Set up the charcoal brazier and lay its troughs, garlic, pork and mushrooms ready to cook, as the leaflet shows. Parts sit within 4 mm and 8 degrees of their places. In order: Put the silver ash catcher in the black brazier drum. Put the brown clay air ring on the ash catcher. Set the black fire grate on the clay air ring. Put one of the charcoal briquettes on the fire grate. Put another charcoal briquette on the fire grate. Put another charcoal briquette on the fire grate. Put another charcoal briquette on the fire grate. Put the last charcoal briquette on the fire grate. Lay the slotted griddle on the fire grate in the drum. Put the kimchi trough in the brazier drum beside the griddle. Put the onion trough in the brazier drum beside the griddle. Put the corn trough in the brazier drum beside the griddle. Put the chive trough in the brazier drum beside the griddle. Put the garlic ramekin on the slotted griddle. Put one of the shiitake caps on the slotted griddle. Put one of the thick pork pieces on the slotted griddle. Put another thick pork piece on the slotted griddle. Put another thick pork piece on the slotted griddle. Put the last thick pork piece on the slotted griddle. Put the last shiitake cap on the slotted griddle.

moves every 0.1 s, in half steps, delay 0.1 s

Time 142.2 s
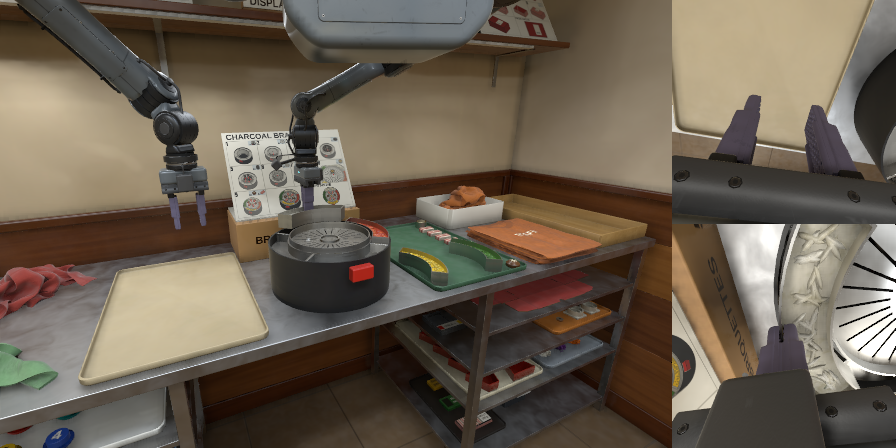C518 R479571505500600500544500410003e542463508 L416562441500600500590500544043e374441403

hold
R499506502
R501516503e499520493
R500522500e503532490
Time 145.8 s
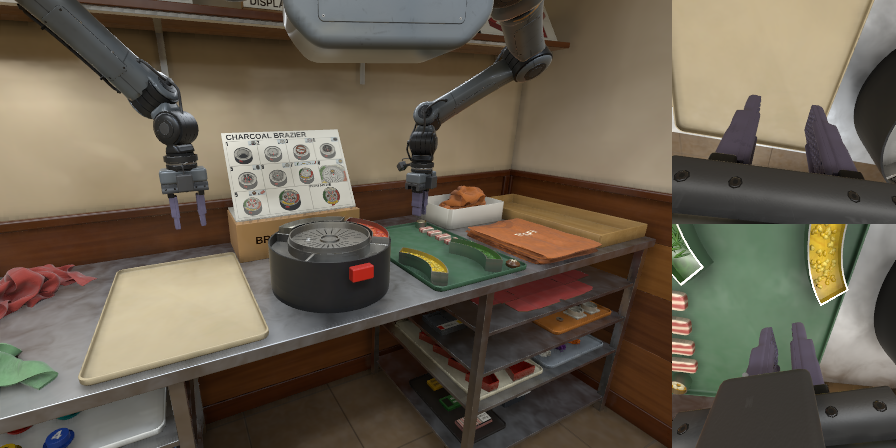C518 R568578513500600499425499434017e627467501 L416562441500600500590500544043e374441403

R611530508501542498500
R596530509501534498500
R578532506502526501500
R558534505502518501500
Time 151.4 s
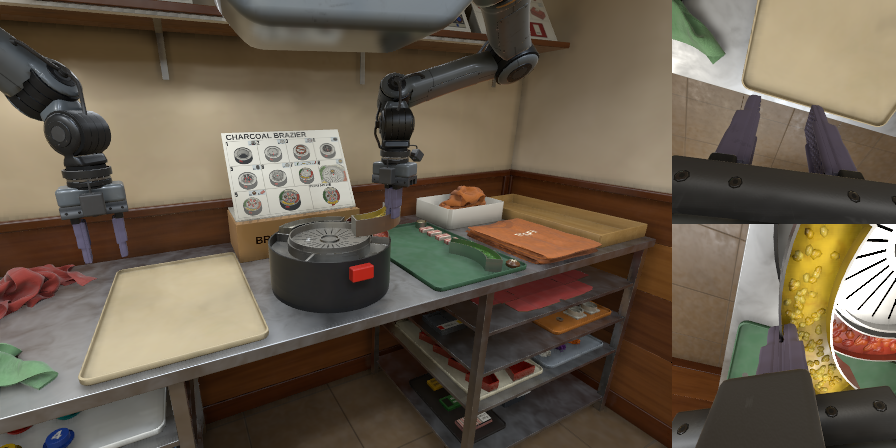C518 R532562452500600501423499564003e603471472 L397562395500600500585500552043e359441353

R422506433498548499500e351496556
R433514442498538499500e365492539
R450524456499526502500e399500516
R467530469499518502500e441512500
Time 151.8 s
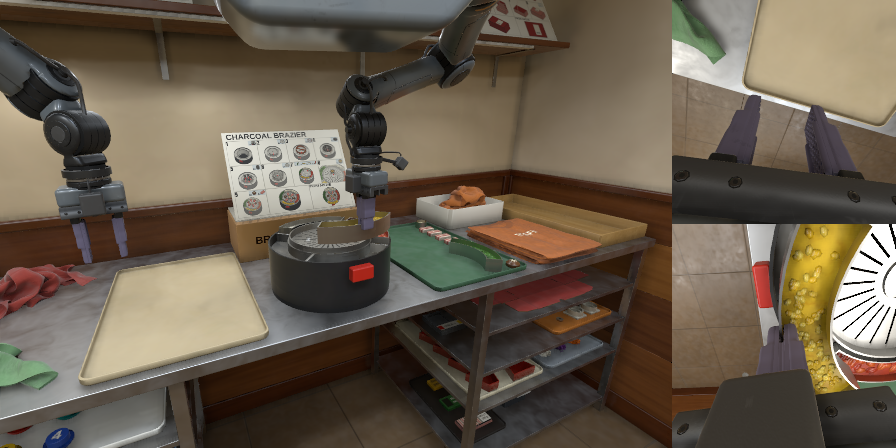C518 R516564438500600500449500586003e571472483 L396562395500600500585500552043e359441353

R484526485500512500500e476520494
R493518496502506501500e494516491
R498512499
R500506500500502500500
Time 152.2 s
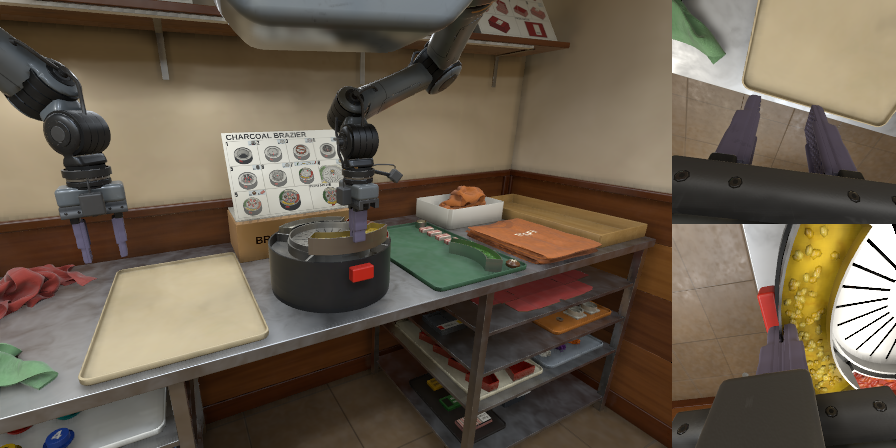C518 R513570435500600500455500589003e563475483 L396562395500600500585500552043e359441353

R500502500
hold
hold
R502506501
R502516501
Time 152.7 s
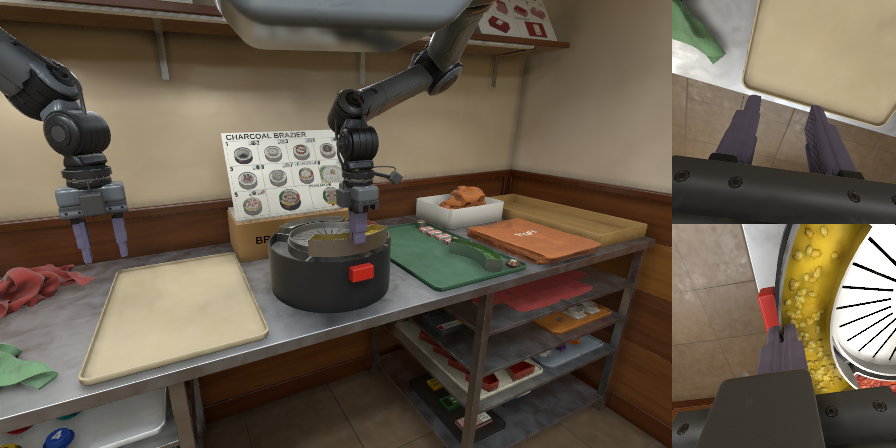C518 R513571435500600500456500590003e564476482 L396562395500600500585500552043e359441353

R500522500502500501500
R500526500
R500532500
R502532501
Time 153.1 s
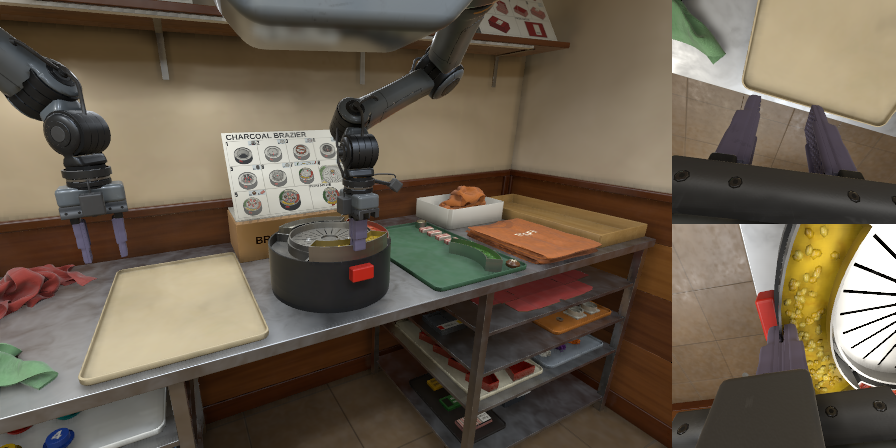C518 R513575435500600501456499590003e564478481 L396562395500600500585500552043e359441353

R500520500
hold
hold
hold
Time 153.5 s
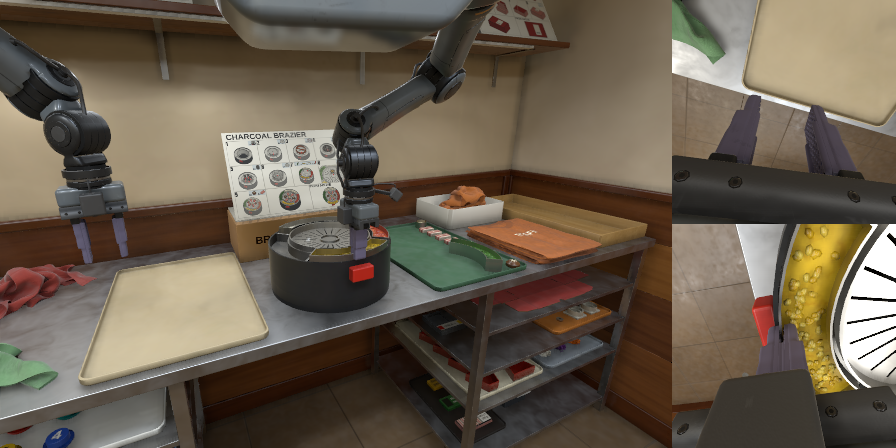C518 R513580435500600501456499590003e565481480 L396562395500600500585500552043e359441353

R500500500500500500511
hold
hold
hold
hold
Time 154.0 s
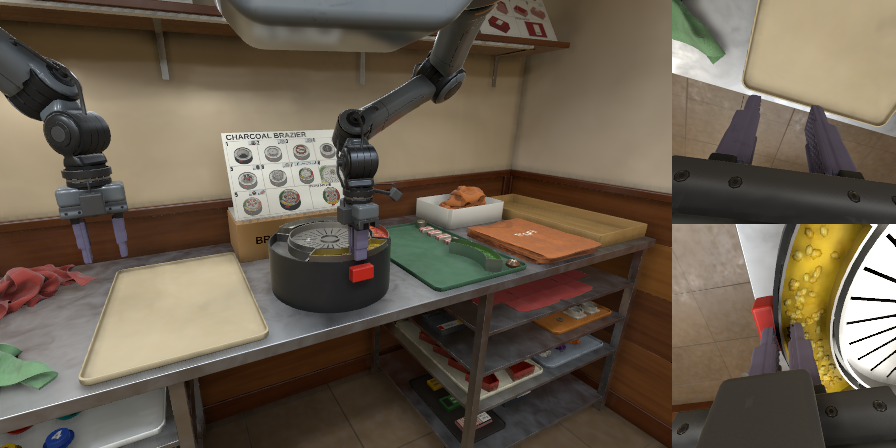C518 R513580435500600501456499590014e565481480 L396562395500600500585500552043e359441353

hold
R508474505500502500500
R522452514500508500503
R553458539500518500500e569454514
R584476557500528500500e615446503
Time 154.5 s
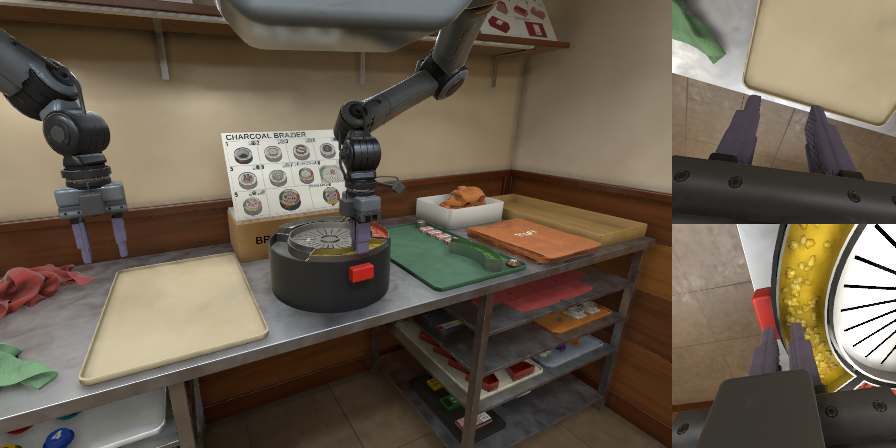C518 R515575436500600501458499591014e568477481 L396562395500600500585500552043e359441353

R601490568500536500500e640448483
R603502569498540499500e639454466
R602508571500544500500e628456454
R600512570500546500500
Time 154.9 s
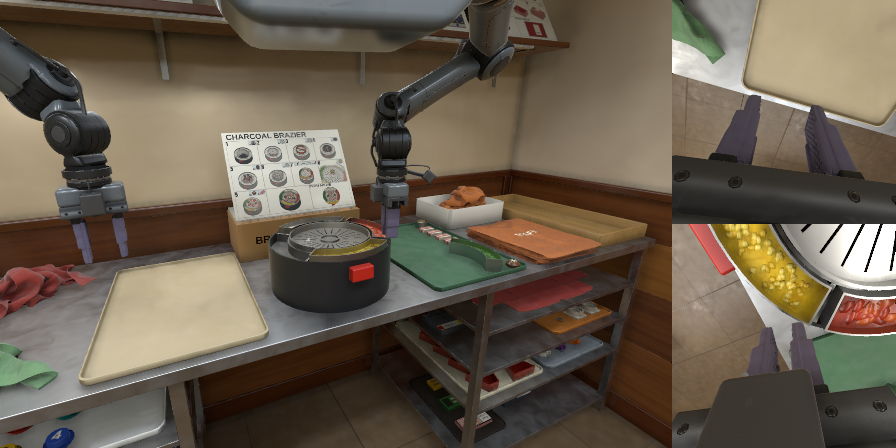C518 R536572450500600500483500599017e595466478 L397562395500600500585500552043e359441353

R600514570500550500500
R600516570500552500500
R603518569500552500500
R600520570500552500500e550476456
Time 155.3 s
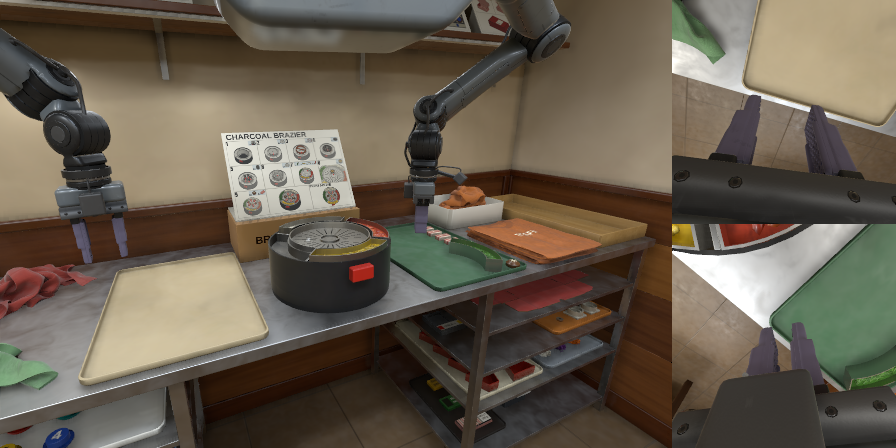C518 R561575468500600500526500597017e621458463 L397562395500600500585500552043e359441353

R600520570500552500500e533482467
R599520572502552501500e524488475
R600522570500552500500
R599522567500548500500
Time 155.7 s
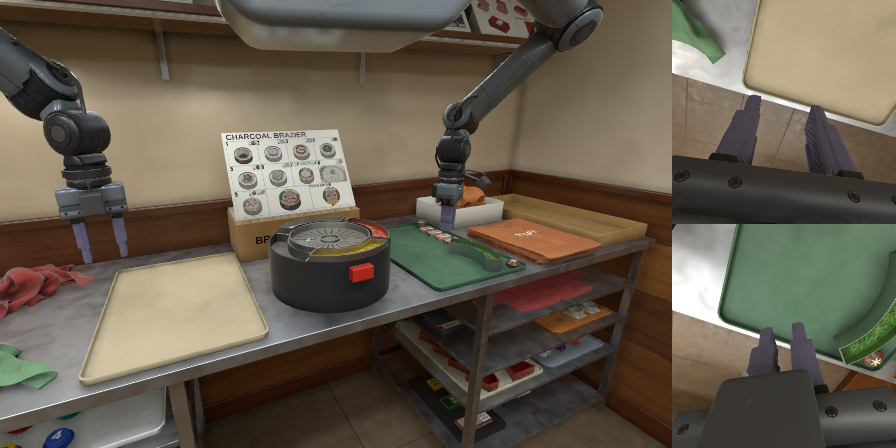C518 R580579482500600500558500582017e626455458 L396562395500600500585500552043e359441353

R597524568500544500500
R594524564501540498500
R583524559501532498500
R570524550500524500500e480514516
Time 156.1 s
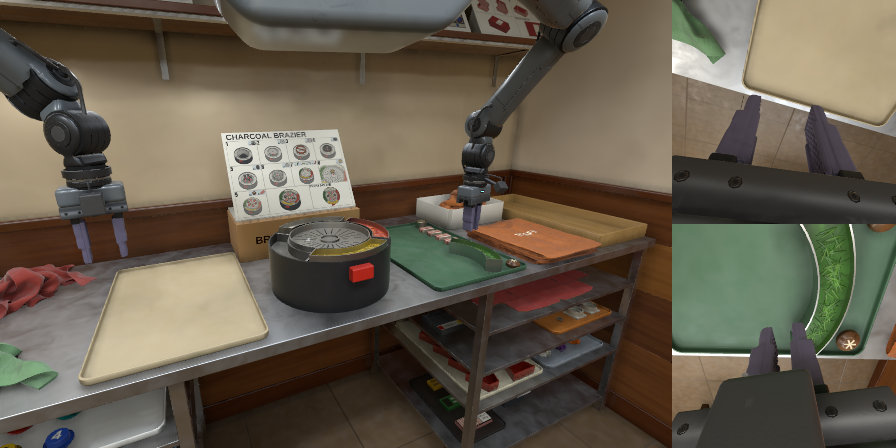C518 R605585498500600500584500554017e625458457 L397562395500600500585500552043e359441353

R555520540500518500500e480514516
R542520530501512498500e482516512
R528518519501508498500e486516510
R515514510
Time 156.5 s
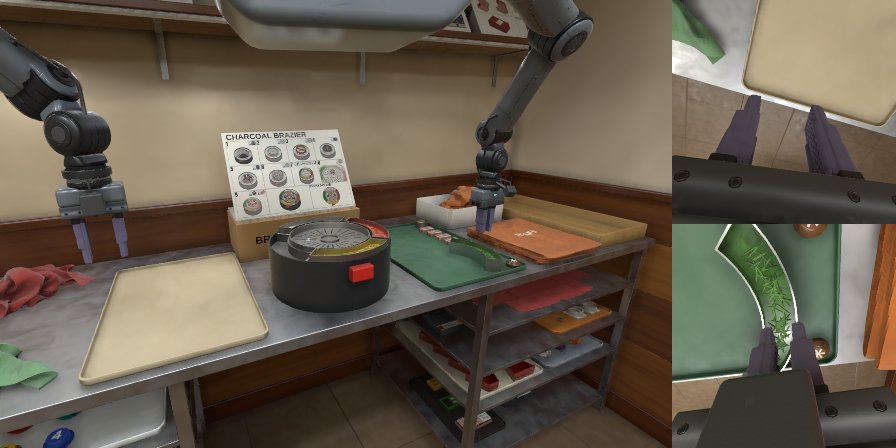C518 R615590506500600500590500544017e622461460 L397562395500600500585500552043e359441353

R507508504500502500500
hold
R500500500
hold
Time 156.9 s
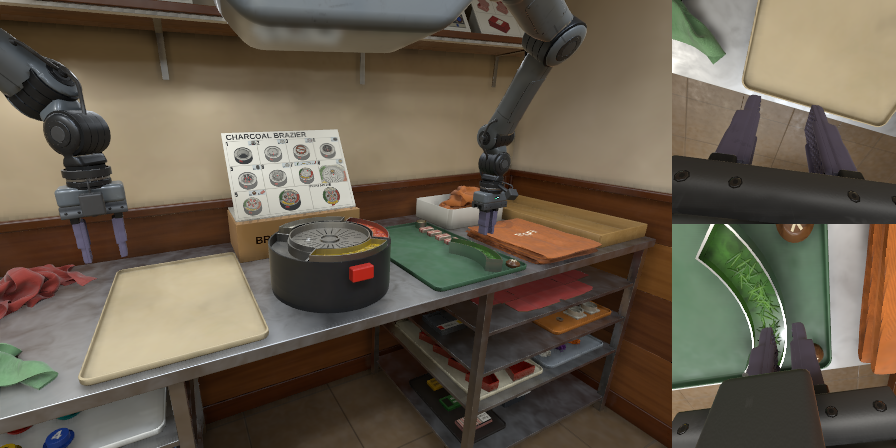C518 R617592507500600500591500542017e620462461 L397562395500600500585500552043e359441353

R500506500
R500536500
R497564501
R494564498
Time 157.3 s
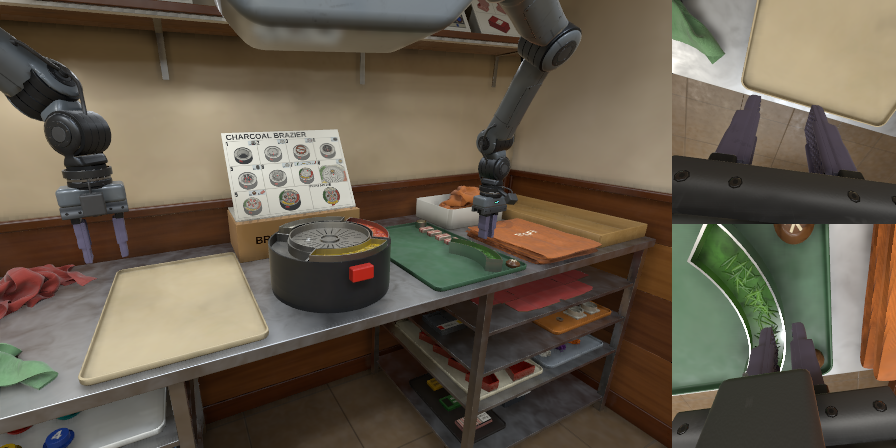C518 R617597507500600500591500542017e618465462 L397562395500600500585500552043e359441353

R498544499
R502522501
hold
hold
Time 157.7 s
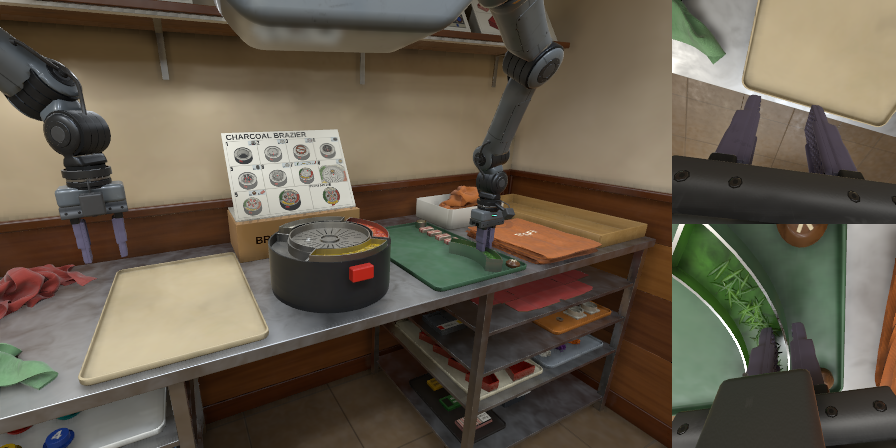C518 R617605507500600500591500542017e612474464 L396562395500600500585500552043e359441353

R500500500500500500483
R500500500
hold
hold
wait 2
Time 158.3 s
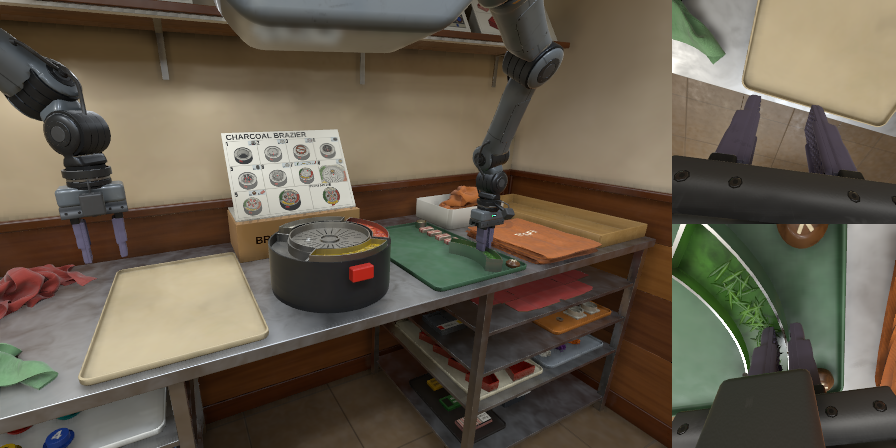C518 R617605507500600500591500542006e612474464 L396562395500600500585500552043e359441353

hold
hold
R498462499500498500500
R492422497500492500500
R476398494502478501500e556414487
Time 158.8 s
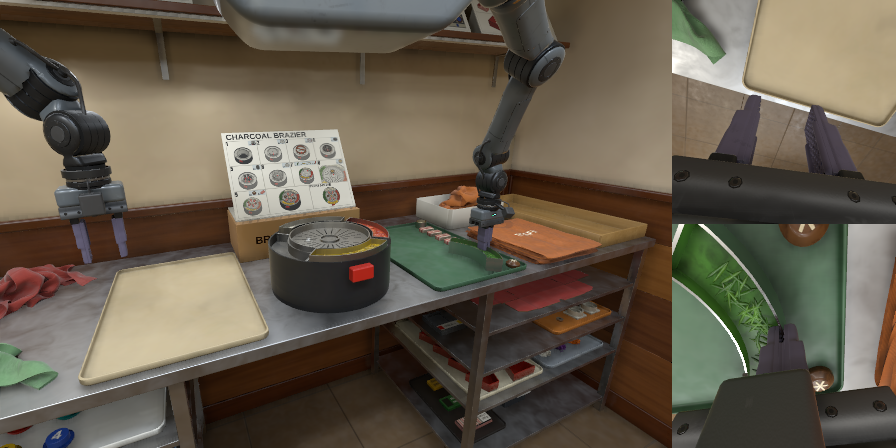C518 R616600507500600500590500543003e617467462 L396562395500600500585500552043e359441353

R447398482500464500500e548420481
R422412473499456502500e536442478
R408430469499450502500e520462487
R397442464500446500500e507472500
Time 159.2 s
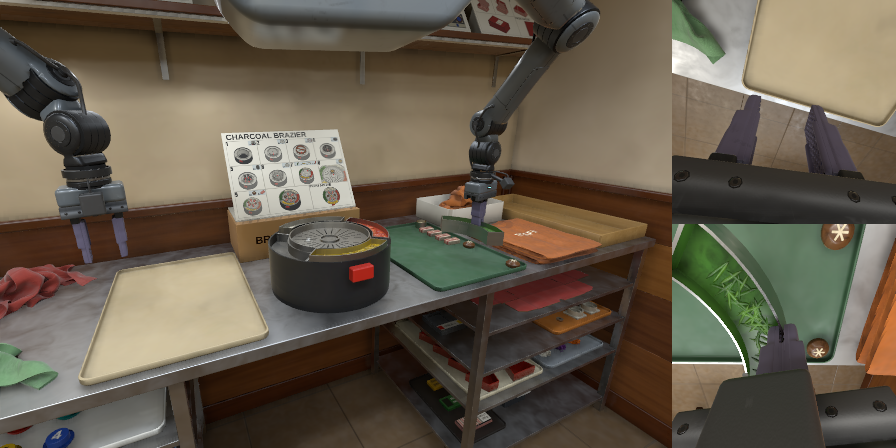C518 R606581503500600501577499563003e625455459 L396562395500600500585500552043e359441353

R394450462500442500500
R391460462497438501500
R388466463497434501500
R386470462499432502500e465498539
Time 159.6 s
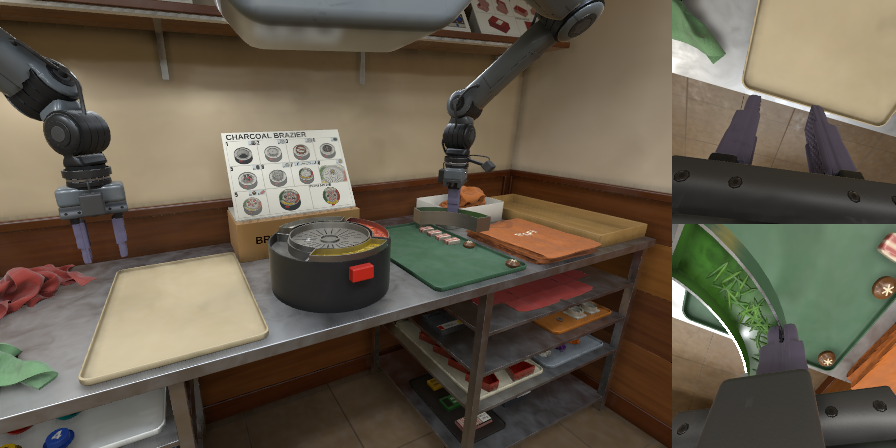C518 R579569494500600500536499593003e623450462 L397562395500600500585500552043e359441353

R388474460499430502500e454494549
R388476460500428500500
R385478461500426500500
R384480458497426501500
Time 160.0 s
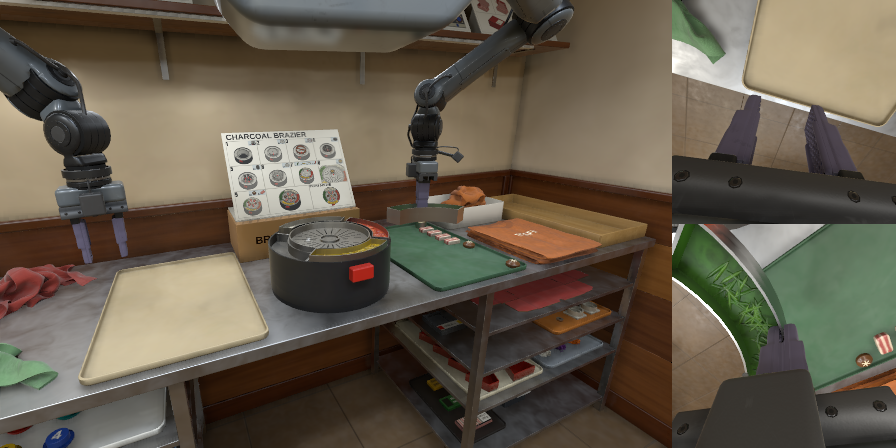C518 R554564485500600501481499598003e610450474 L396562395500600500585500552043e359441353

R386482459497426501500e404502559
R385484461500426500500e389500557
R385486461500426500500e387502548
R386488459499428502500e381504537
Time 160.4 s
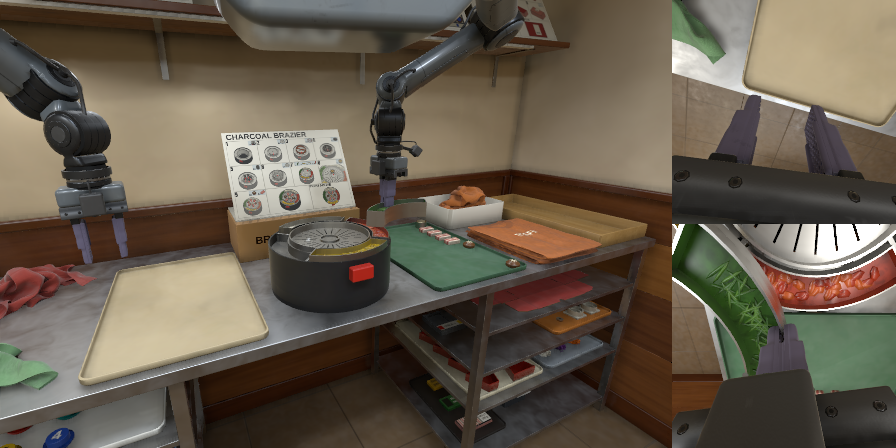C518 R532560477500600500436500577003e593451483 L397562395500600500585500552043e359441353

R386490459499430502500e374502528
R383490460500432500500
R383492460500434500500
R386496459500438500500
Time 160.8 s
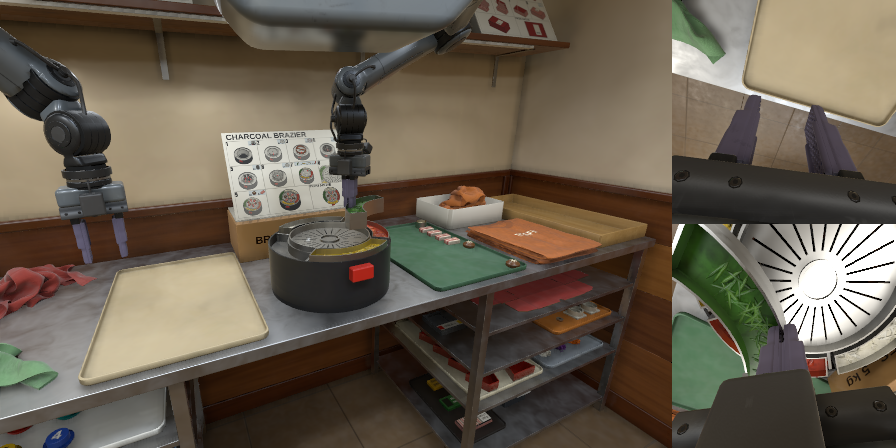C518 R506558468500600500405500532003e566451490 L397562395500600500585500552043e359441353

R386500459500440500500
R388504460500446500500e378504475
R393512463500452500500e383502467
R406520468500460500500
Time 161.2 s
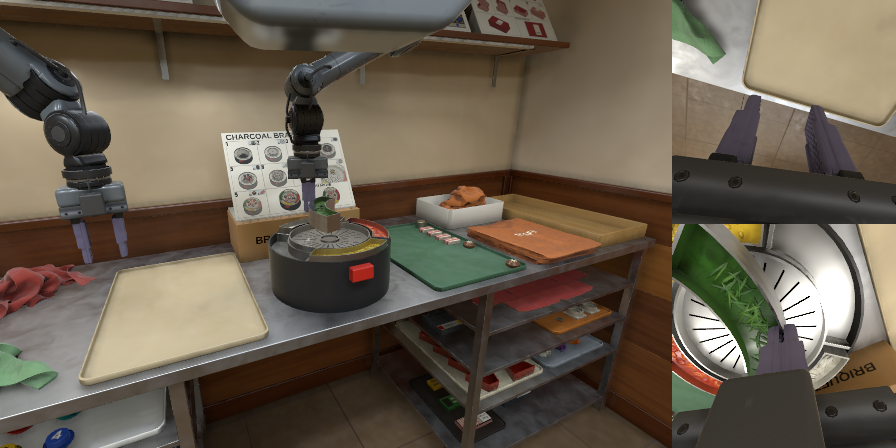C518 R480559459500600500401500486003e538453487 L396562395500600500585500552043e359441353

R422526473500468500500
R445532481500478500500
R464536489502484501500e469532475
R483530494502490501500e491534485
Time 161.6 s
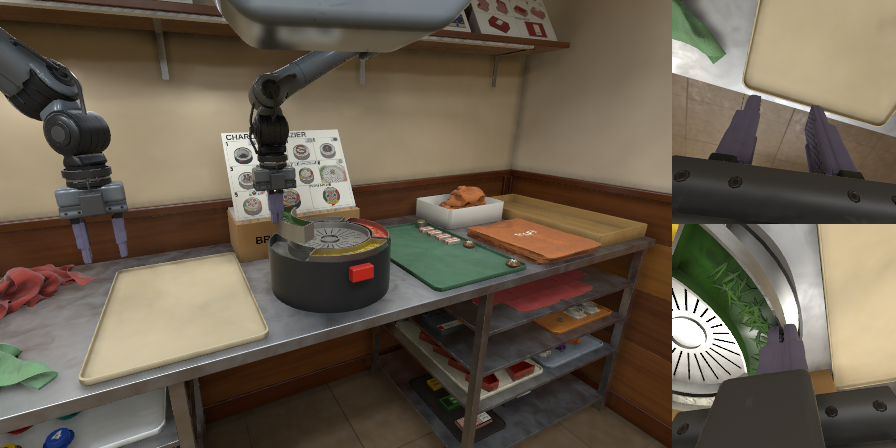C518 R463565453500600499408500461003e520456479 L396562395500600500585500552043e359441353

R495520497500494500500e500524493
R499512502e502514497
R502508501
hold
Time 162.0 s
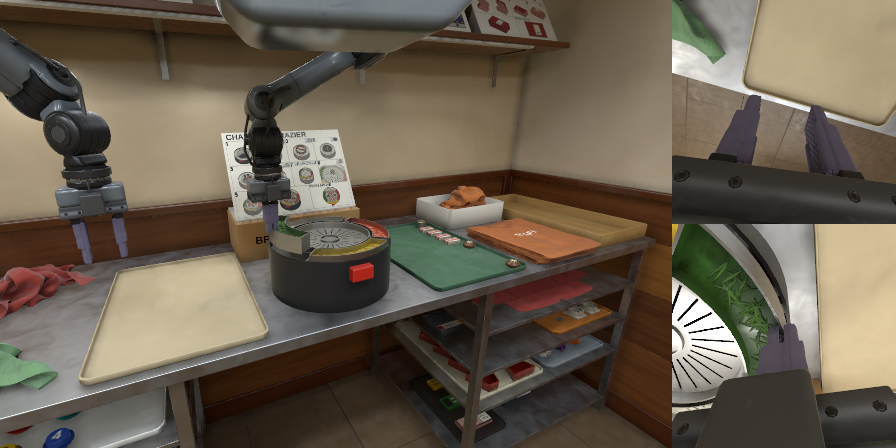C518 R461570452500600500410500456003e519463476 L397562395500600500585500552043e359441353

hold
R499498502
hold
R500500500
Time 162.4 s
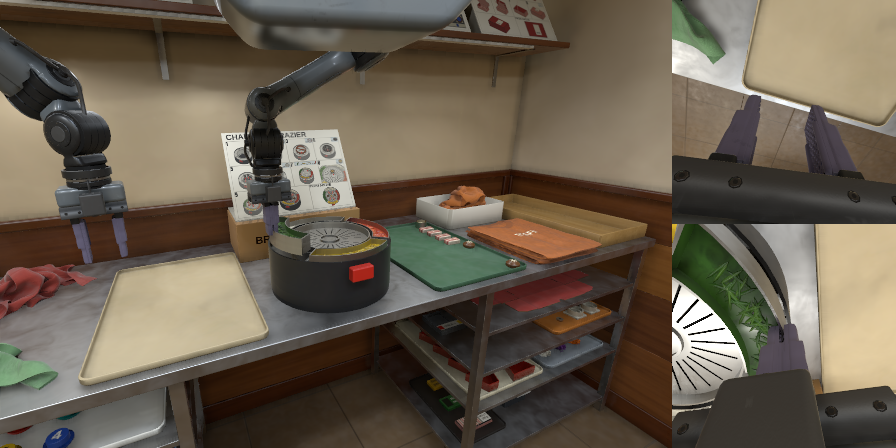C518 R461571452500600500410500456003e519463476 L397562395500600500585500552043e359441353

R502506501
R502514501
R501520503
R500526500e503526492
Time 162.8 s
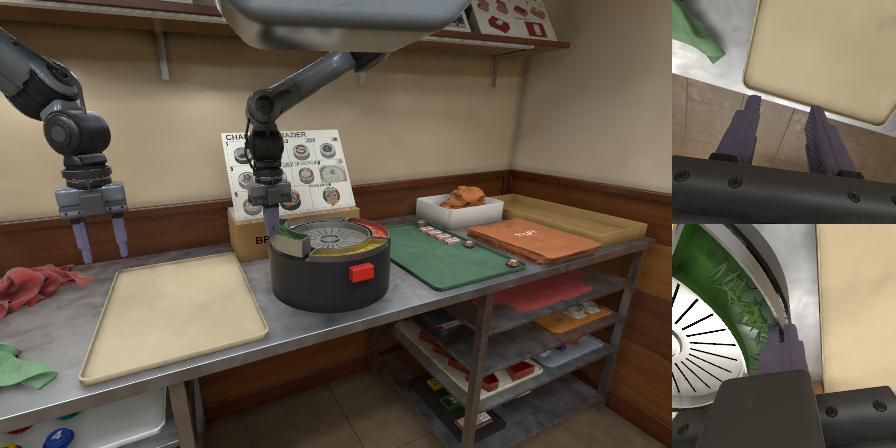C518 R461573453500600500410500456003e519464476 L397562395500600500585500552043e359441353

R500532500e508538488
R500532500e503532488
R500518500
R500506500
